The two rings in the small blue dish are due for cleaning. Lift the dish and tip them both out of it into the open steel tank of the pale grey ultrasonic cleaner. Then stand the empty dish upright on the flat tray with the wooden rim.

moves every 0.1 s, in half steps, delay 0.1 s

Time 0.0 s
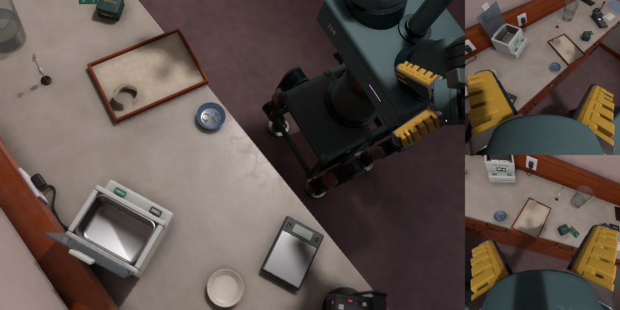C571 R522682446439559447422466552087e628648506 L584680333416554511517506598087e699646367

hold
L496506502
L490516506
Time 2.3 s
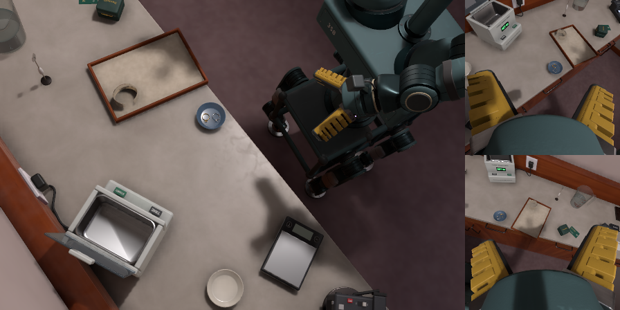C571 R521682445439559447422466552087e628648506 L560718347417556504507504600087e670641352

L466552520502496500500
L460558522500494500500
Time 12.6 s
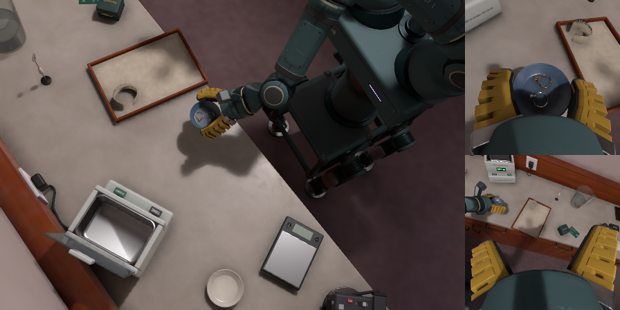C571 R522682446439559447422466552087e628648506 L507769360420559490487500599066e583677408

L445442418500484500500e499478428
L445448416500484500500e495486428
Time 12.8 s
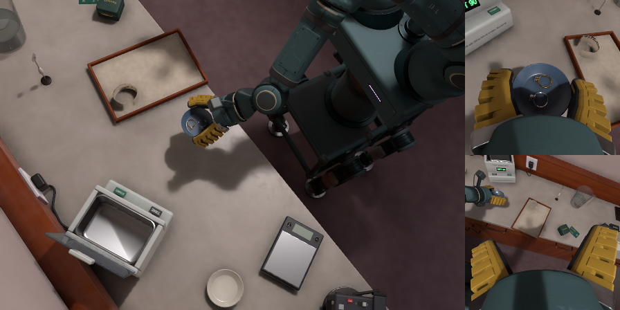C571 R521682446439559447422466552087e628648506 L502763352421560487483500599066e583675401

L443456412500482500500e493496422
L441462411500480500500e491504412
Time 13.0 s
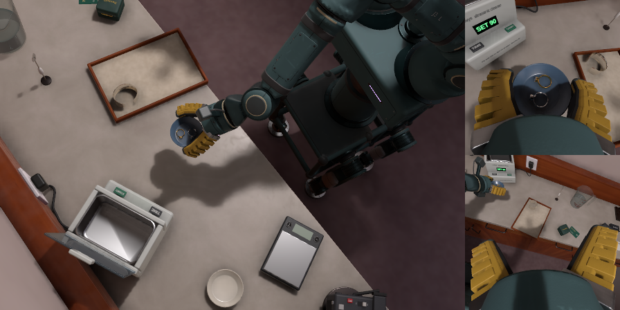C571 R522682446439559447422466552087e628648506 L496757343422560482478500597066e583673393

L443472412502480502500e495512404
L443476414506478504500e499518386
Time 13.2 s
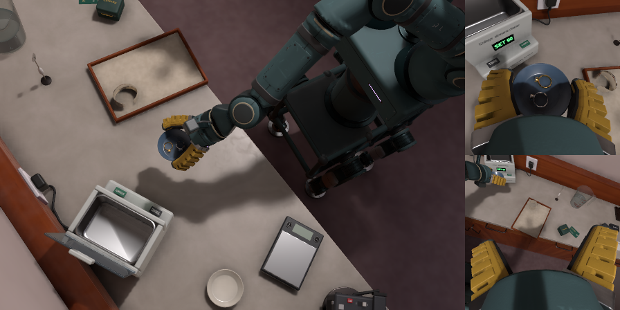C571 R522682446439559447422466552087e628648506 L489753334424560476470500596066e582673384

L445484416514476504500e505528366
L449488422520472506500e509540364
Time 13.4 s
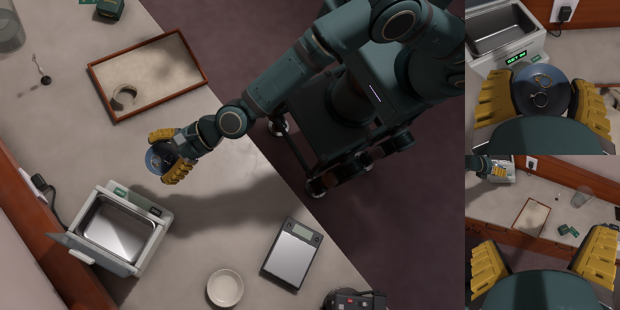C571 R522682446439559447422466552087e628648506 L483751325425560471463498593066e582675372

L457490432526470510500e509552386
L464496446534470510500e503560416
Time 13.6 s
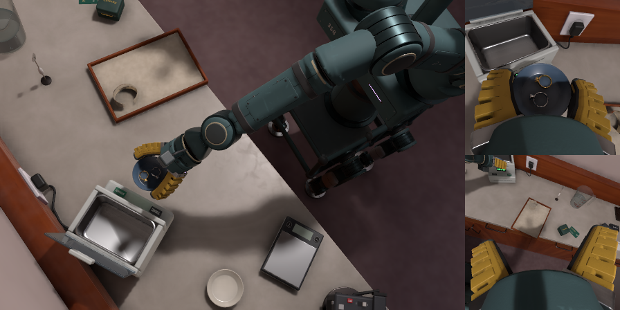C571 R521682445439559447422466552087e628648506 L478749316427560468454491588066e583679357

L468500452538468512500e495562438
L472504458538468512500
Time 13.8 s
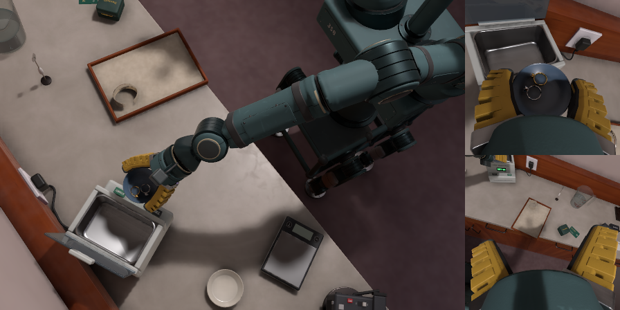C571 R522682446439559447422466552087e628648506 L474749310429562467444479581066e583685348

L476506460536468512500
L478506466536470510500
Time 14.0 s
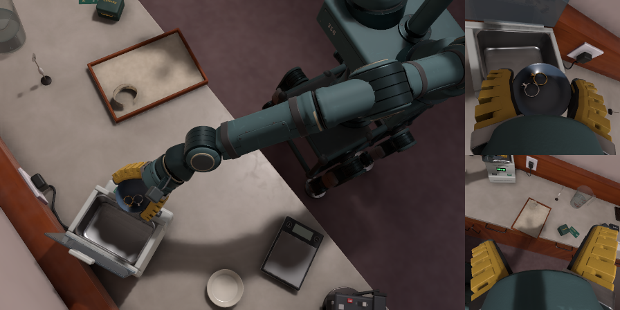C571 R521682445439559447422466552087e628648506 L471749305430564467436466569066e582692343

L482504472536470512500
L486502476536468512500
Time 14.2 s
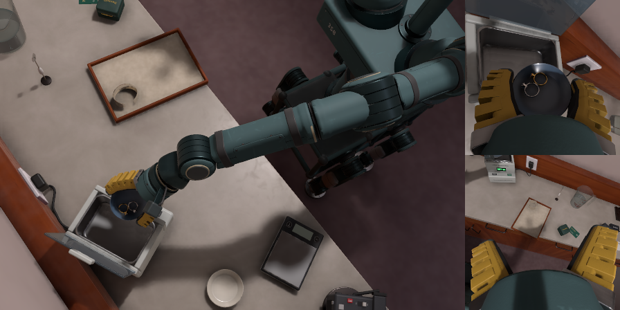C571 R522682446439559447422466552087e628648506 L468750301432565468431456557066e581699341

L492500482534466512500
L494496488534466514500
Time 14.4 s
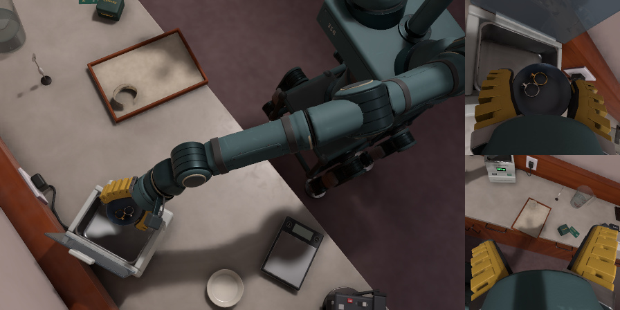C571 R521682445439559447422466552087e628648506 L467750298432567469427446542066e579704340

L498494492532466516500
L502496492532466516500e502506494
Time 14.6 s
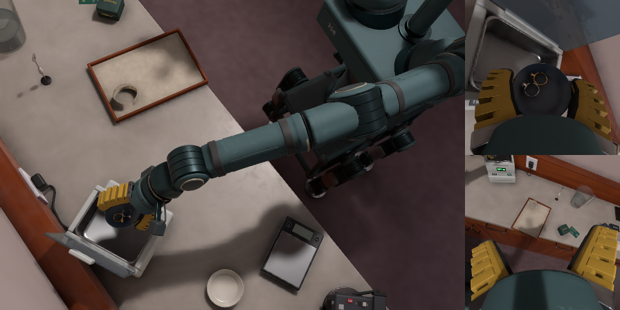C571 R521682446439559447422466552087e628648506 L466750297433568469426438525066e578708341

L502496492532466518500
L502498488532468518500
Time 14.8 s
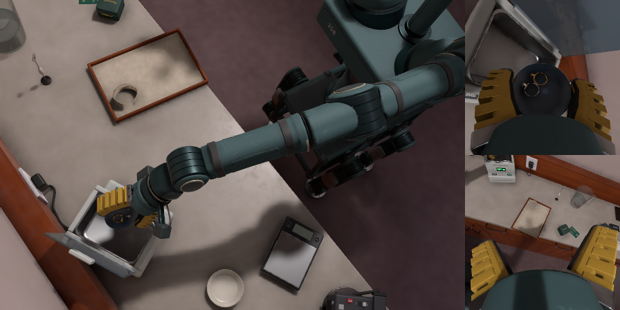C571 R521682446439559447422466552087e628648506 L466749296433567468427432508066e578708340

L500498488532468520500
L500498488532468522500
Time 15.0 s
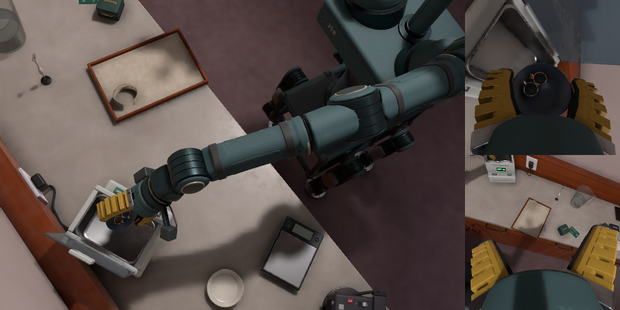C571 R521682446439559447422466552087e628648506 L467749295433567468432427492066e578709340

L500498488530468522500
L500498486530468522500
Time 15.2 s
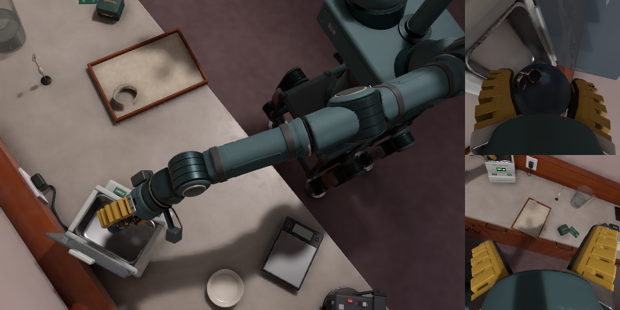C571 R521682446439559447422466552087e628648506 L466749294431565468440424475066e579709339

L500498486530470524500
L502498486532468526500e510492486
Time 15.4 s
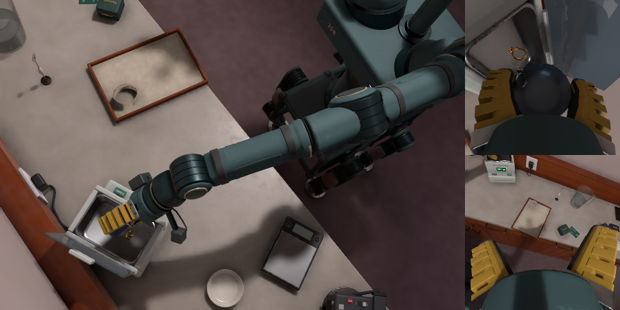C571 R522682446439559447422466552087e628648506 L467749292430564467449424460066e579708339

L506498486532470526500e512486484
L508500488532470524500e512484488
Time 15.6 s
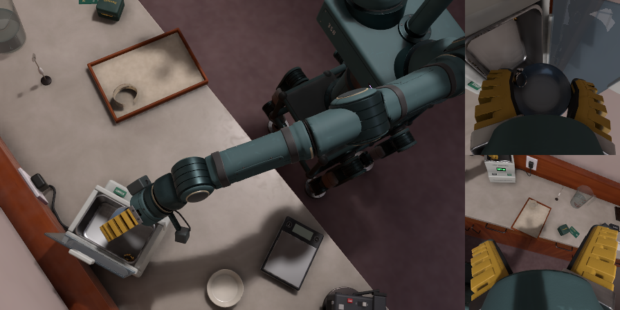C571 R521682446439559447421466552087e628648506 L467749291428561466462425446066e580708338

L508500488532472524500e508482494
L508502490532472524500e506482498
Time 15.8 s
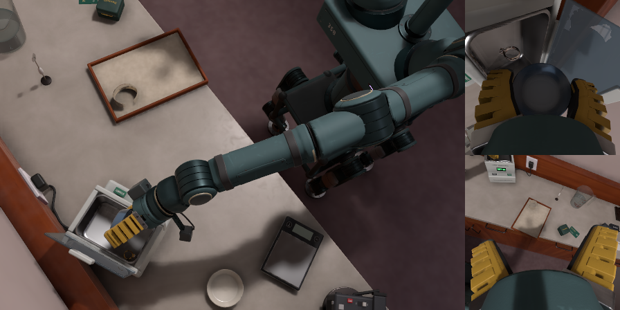C571 R522682446439559447422466552087e628648506 L467749289427558466474429434066e581706336

L508506492530476520500
L508506492526478516500
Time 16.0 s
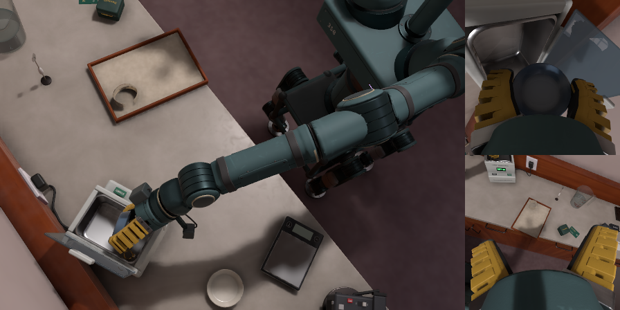C571 R521682446439559447422466552087e628648506 L468749288425556465488436424066e582704336

L506504494520484512500
L502502498512490508500
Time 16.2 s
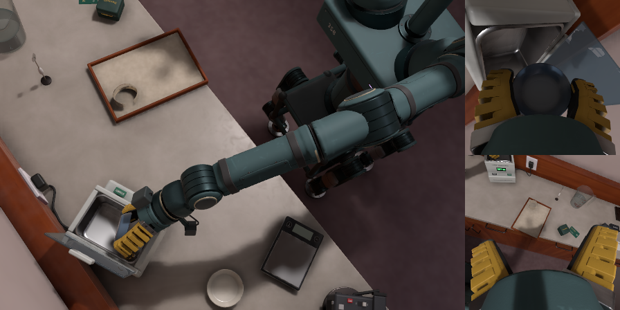C571 R521682446439559447421466552087e628648506 L469750287425555464498443418066e582703336

hold
L500500500
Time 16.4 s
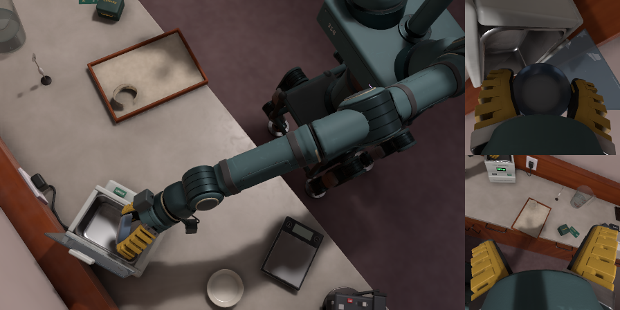C571 R522682446439559447422466552087e628648506 L469750287424554464503448415066e582703336

L500500500500500500500
hold
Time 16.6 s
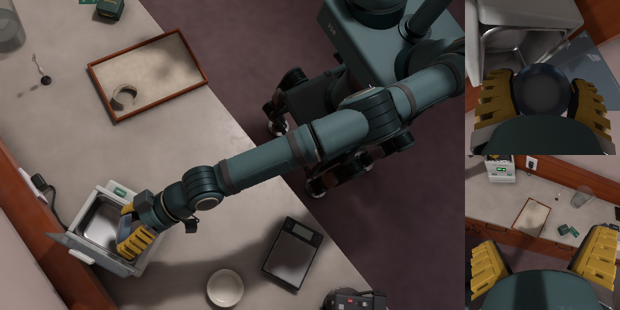C571 R521682446439559447422466552087e628648506 L469750287424554464503448415066e582703336

hold
hold
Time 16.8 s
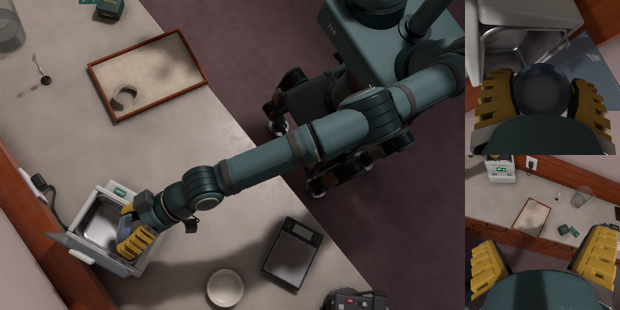C571 R522682446439559447422466552087e628648506 L469750287424554464503448415066e582703336

L502498512496504498500
L506496526488510494500
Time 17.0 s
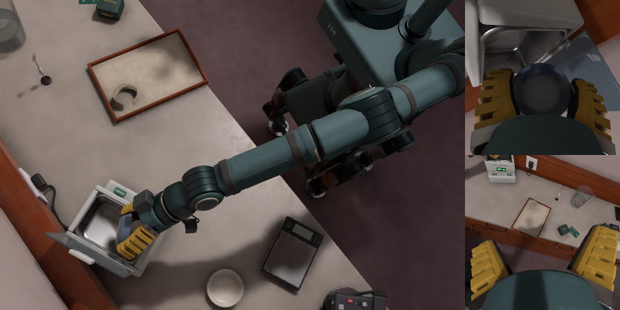C571 R521682446439559447422466552087e628648506 L469750287424554464503448415066e582703336

L508490550478520488500
L513488568468528484500
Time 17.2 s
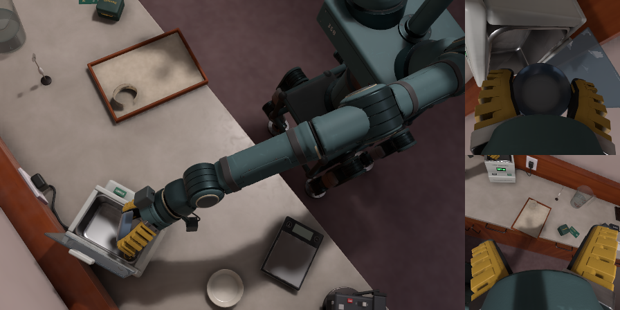C571 R521682445439559447422466552087e628648506 L470750290424554465500445417066e582700337

L513488590460536480500
L515490604454540478500
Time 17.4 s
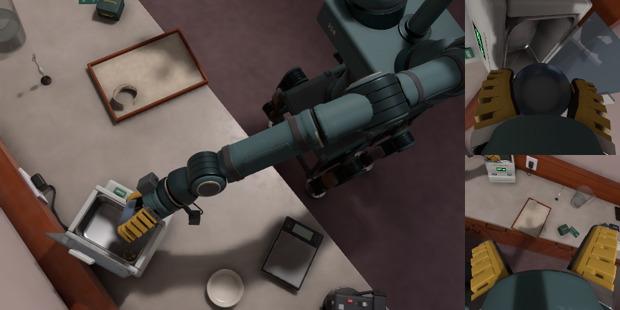C571 R521682445439559447422466552087e628648506 L471749297423554466488436424066e583693341

L513492612452544478500
L511496616452548478500
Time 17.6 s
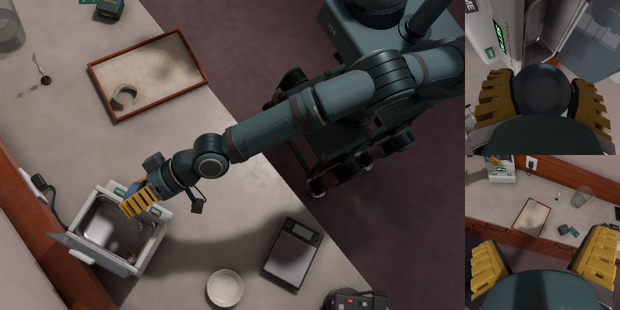C571 R521682445439559447422466552087e628648506 L472748307423555468473426438066e582685350

L507500612454548480500
L505506614454550482500e495474586
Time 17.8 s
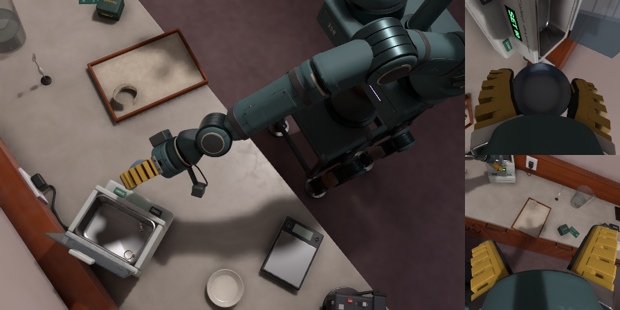C571 R521682446439559447422466552087e628648506 L474747319422555472458419458066e581680360

L503510614454550484500e495484588
L501512612454550486500e495494588
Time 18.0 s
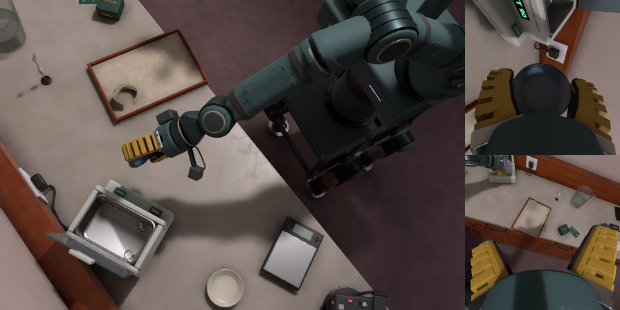C571 R522682445439559447422466552087e628648506 L474747331421556477447417481066e581677369

L499514610454550488500e495502590
L499518612452552490500
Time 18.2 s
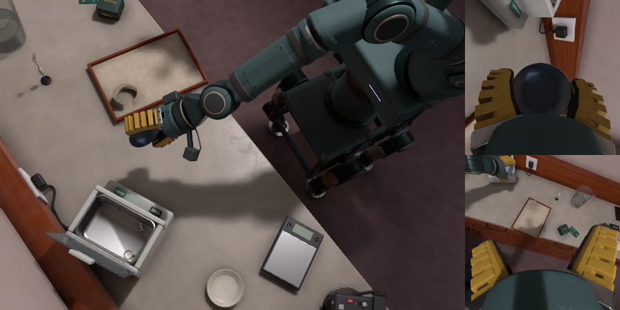C571 R521682446439559447422466552087e628648506 L475749343420556482442419505066e580676378

L497520608452552492500
L497524602454550492500
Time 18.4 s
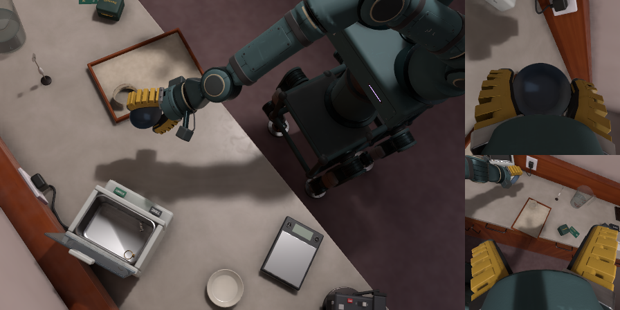C571 R521682445439559447422466552087e628648506 L475751355419557487442424531066e580677389

L497528596454550494500
L497532596452552496500
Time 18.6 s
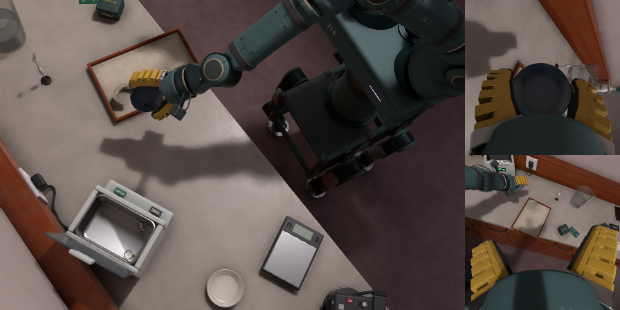C571 R521682446439559447422466552087e628648506 L474753366418557493448433553066e580679397

L495534588452550498500
L495538584450550498500e499552576
